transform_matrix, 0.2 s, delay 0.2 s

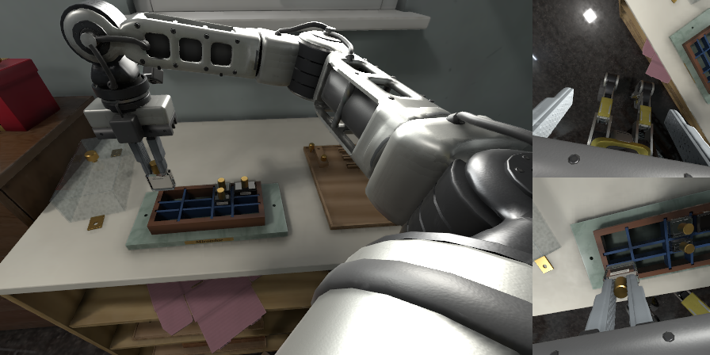R 473 -156 160, 0 0 -100, -64 -77 0, 15. L 360 99 379, 0 0 -100, 0 -100 0, 110. Base. Head -46 42. Camera 98 -60 426, 52 -53 -67, -72 -70 0
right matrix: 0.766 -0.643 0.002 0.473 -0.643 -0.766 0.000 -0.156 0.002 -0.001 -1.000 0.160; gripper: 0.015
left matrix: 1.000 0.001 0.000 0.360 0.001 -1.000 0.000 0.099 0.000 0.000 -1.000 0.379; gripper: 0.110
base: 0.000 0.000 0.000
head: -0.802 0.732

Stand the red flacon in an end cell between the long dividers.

right matrix: 0.767 -0.642 0.006 0.476 -0.642 -0.767 0.001 -0.154 0.004 -0.005 -1.000 0.152; gripper: 0.000
head: -0.800 0.732
